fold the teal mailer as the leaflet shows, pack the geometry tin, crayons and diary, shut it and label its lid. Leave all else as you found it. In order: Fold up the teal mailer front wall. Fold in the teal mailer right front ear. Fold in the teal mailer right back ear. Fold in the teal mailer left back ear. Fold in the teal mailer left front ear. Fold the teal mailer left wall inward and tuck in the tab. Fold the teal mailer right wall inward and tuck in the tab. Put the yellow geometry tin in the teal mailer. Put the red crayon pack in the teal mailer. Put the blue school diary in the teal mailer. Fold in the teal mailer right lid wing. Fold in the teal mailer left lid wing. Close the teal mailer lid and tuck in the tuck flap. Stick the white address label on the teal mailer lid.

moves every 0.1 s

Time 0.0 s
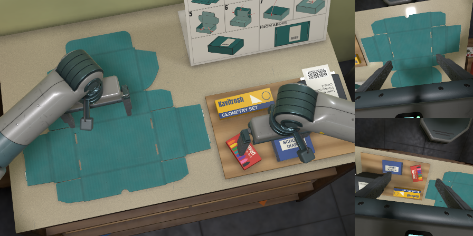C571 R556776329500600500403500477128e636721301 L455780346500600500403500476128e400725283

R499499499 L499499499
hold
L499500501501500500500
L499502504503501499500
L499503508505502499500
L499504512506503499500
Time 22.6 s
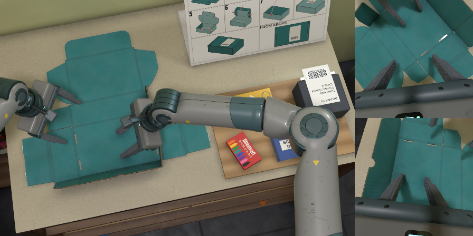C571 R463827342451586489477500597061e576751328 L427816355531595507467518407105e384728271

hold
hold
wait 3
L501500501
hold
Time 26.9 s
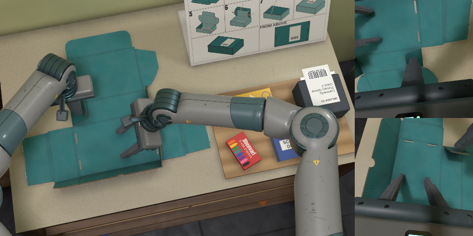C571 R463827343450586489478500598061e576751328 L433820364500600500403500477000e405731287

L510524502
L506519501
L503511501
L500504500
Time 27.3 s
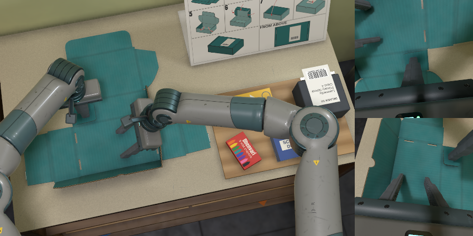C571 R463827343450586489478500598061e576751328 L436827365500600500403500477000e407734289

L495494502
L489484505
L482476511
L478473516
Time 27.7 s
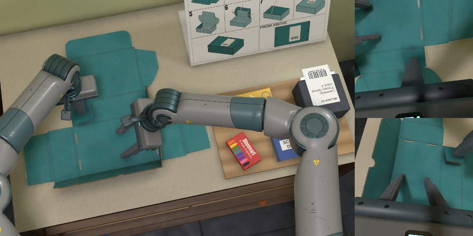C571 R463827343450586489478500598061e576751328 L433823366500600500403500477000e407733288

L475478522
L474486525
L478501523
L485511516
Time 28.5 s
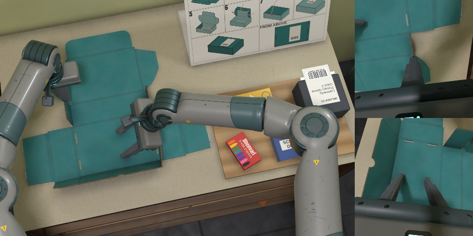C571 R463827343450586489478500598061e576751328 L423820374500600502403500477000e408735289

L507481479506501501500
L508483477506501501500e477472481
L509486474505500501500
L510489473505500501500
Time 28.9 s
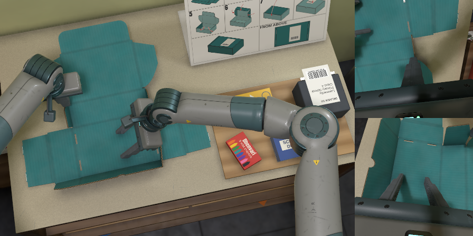C571 R463827342451586488477500597061e577751328 L425813368497599511403500478000e398723281

L511493472505500501500
L511497471505500501500
L511502471505500501500
L511505472505500500500
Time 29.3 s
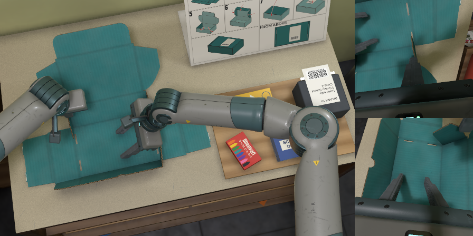C571 R463827342451586488477500597061e576751328 L428809359495598520403499477000e392716274

L511509473505500500500e486499489
L511512476505500500500e485506491
L508516482e489511496
L505517489501500500500
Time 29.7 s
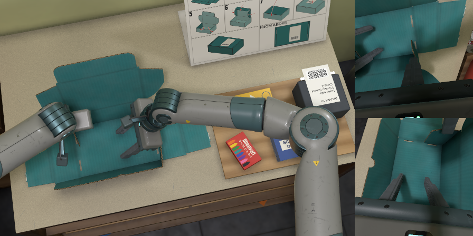C571 R463827342451586489477500597061e576751328 L432811350494596527403500477000e387715270

L502515495
hold
hold
hold
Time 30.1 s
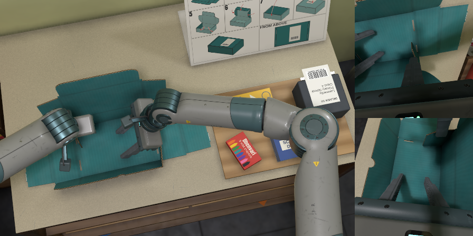C571 R463827342451586489477500597061e576751328 L433813348494596527403500477000e387716270

hold
R500498499
R501486499
R503474498501500497500
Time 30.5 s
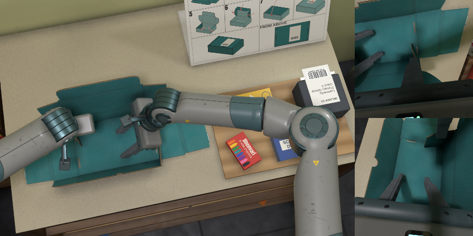C571 R463825342451587488477500597061e576750328 L433814348494596527403500477000e387716270

R506462498502500495500e498468499
R510453496502499492500e494459498
R515449495503499490500
R528455495505499487500
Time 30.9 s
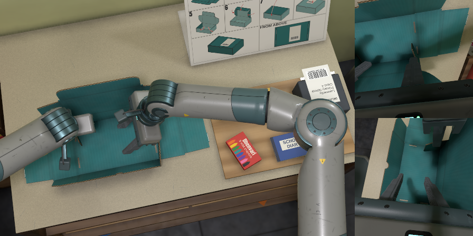C571 R467809341460591491477499597061e576737328 L433813348494596527403500477000e387716270

R541467496507500486500
R553482498509501485500
R556493498510501486500
R546507498509501488500
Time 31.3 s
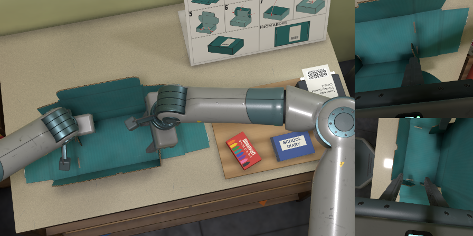C571 R485803341476597502477492597061e582723324 L433813348494596527403500477000e387716270

R531516498506500492500e509494497
R515521499e502502500
R505518501
R498513505
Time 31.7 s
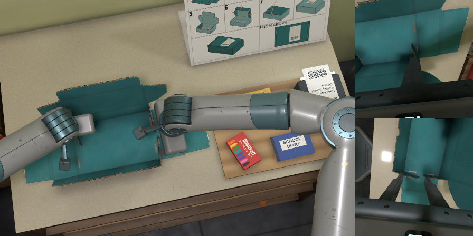C571 R490809340480598506476489597061e585722324 L433813348494596527403500477000e387716270

R496508510
R494506514
R494507516
R493510517
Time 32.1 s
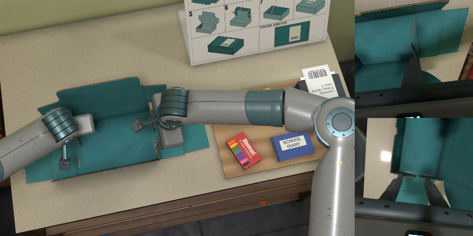C571 R488811346481598506476490597061e582724325 L433813348494596527403500477000e387716270

R493511516
R494512511498500499500
R496512506495500498500 L499504499
R498512501493500498500 L499493496499500499500
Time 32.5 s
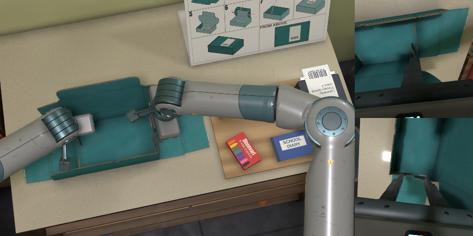C571 R486813350482598501476494597061e579728326 L433813348494596527403500477000e387716270

R499512497493500498500 L498481489498500497500
R499511496495501499500 L495476472496501489500
L490479454492502481500
L484488441489503475500e443521444
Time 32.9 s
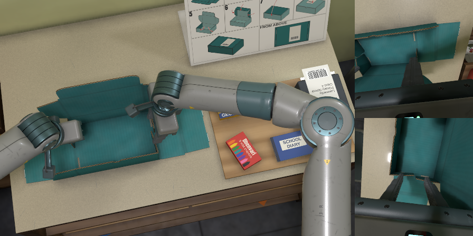C571 R486813350483598496476500597060e577730326 L431806337508597522403513478000e378716261

L483493436489503472500e444529440
L488499435492503474500
L494504434495502477500
L501513436500502481500
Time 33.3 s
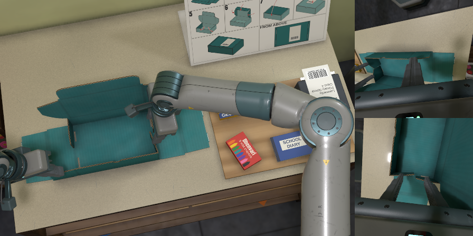C571 R486813349483598496477499597060e577730326 L427806315537592513410539479000e359726238

L505521442503501485500e470534441
L505538461504501490500e482530463
L502549483
L494545513
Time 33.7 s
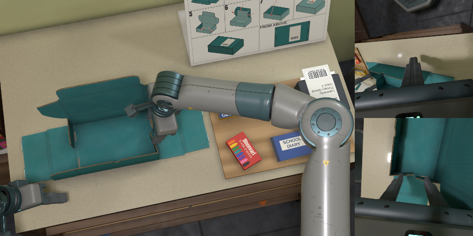C571 R486813349483598496477499597060e577730326 L428817302547587517415550482000e351737223

L487531537
L485513554e515505541
L491502560
L509494558
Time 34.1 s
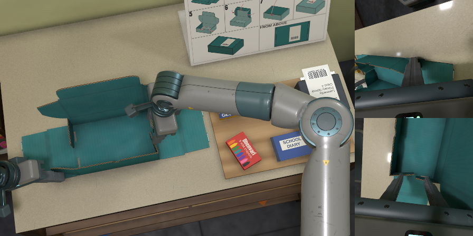C571 R486813349482598496477499597060e577730326 L424825320548586516415550482000e355740235

L529491551
L548493533
L557496514e523489535
L553498494
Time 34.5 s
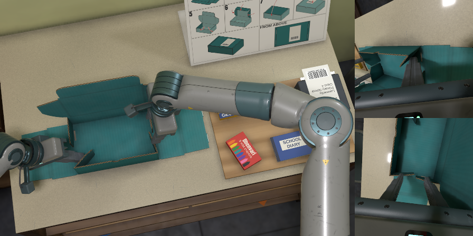C571 R485813349482598496477499597060e577730326 L439823331547587516415550482000e364739251

L542498482
L524499482
L510498490
L497489500496498500500
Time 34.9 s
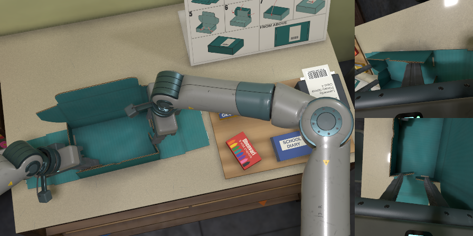C571 R486813349482598496476500597061e577730326 L447823327547587517415550482000e366735253

R502510499500500499500 L489476505491493501500
L481461507484479501500e506474501
L476454506478465501500e507462497
L473459504476453500500e506460493
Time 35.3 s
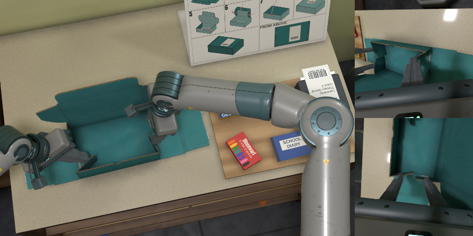C571 R486813349482598496476499597060e577730326 L440810329543590512425542449000e367727252

L471470501476447500500e505464491
L468484499477444500500e503472490
L466493498478444501500e498487490
L465499497478443501500e495499492
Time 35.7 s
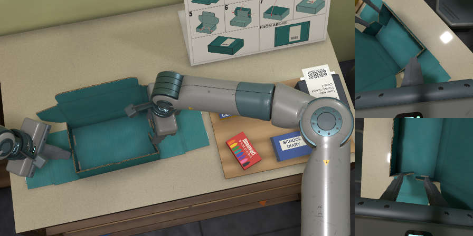C571 R486813349482598496477499597060e577730326 L429804328535593512476521405000e368717248

L465501497479443502500e493508494
L465502497479443502500e496506497
L465503497480443502500e497506498
L465506497482442503500e497507499
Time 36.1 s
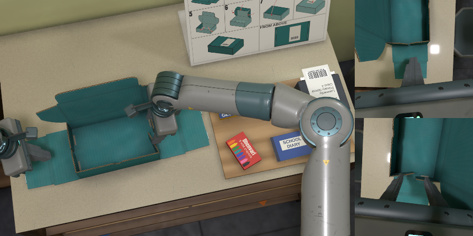C571 R486813349482598496477499597060e577730326 L416805327526596509544497410000e366719246

L464510498484442505500e498506500
L464515499487441506500e498509502
L463518500489441508500e500507504
L464521500490442509500e501512508
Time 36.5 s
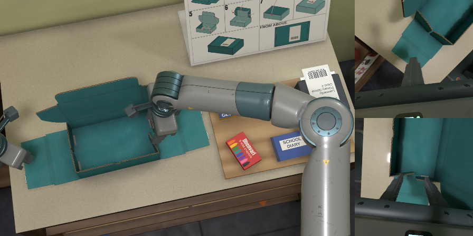C571 R486813349482598496477499597060e577730326 L403811327513599507592491463000e364721245

L465520500491444509500e504509511
L470517501493452508500e505510513
L476513500494462507500e503512510
L486508500496476505500e502511508
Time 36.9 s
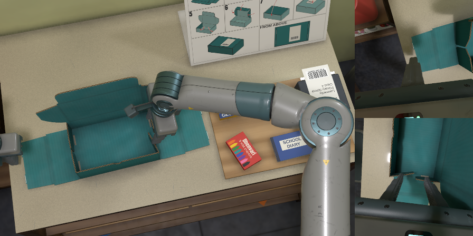C571 R486813349482598496477499597060e577730326 L392817327502600501598498518000e365725248

hold
hold
hold
hold
hold
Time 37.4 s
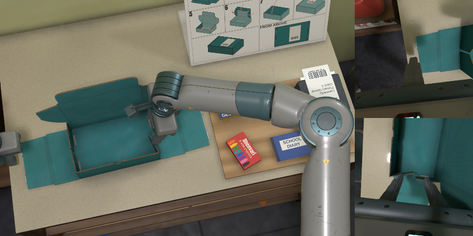C571 R486813349482598497477499597060e577730326 L391817327500600500597500524000e365726249

L500509499
L499519497500499500500
L498527496500498500500
L498527496
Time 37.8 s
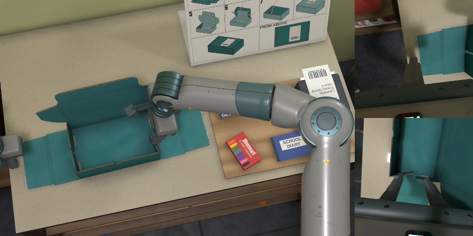C571 R486813349482598496477499597060e577730326 L391824326500600500597500525000e365729249

L501522498
L503516499
L506510501
L508506502
